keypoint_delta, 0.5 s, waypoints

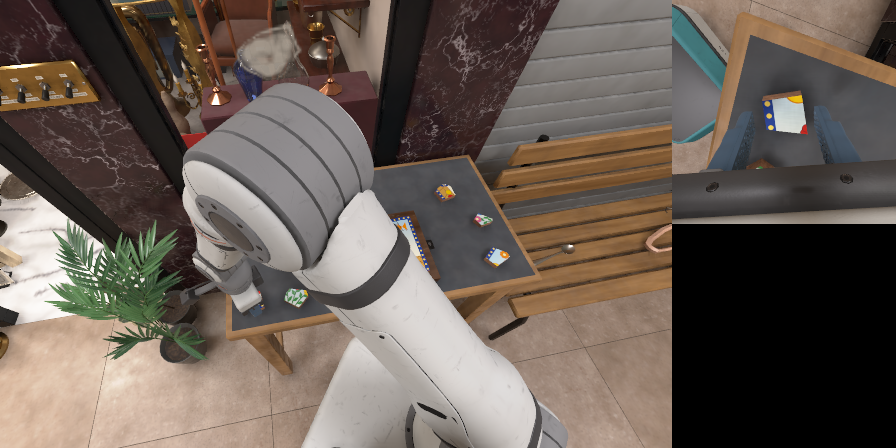R -197 697 246, 0 100 1, -57 0 82, 52. Base. Head 26 57. Camera 739, 0 83 55, 100 0 0

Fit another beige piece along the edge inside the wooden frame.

R499519500500499500500499500 B500500500 E499500
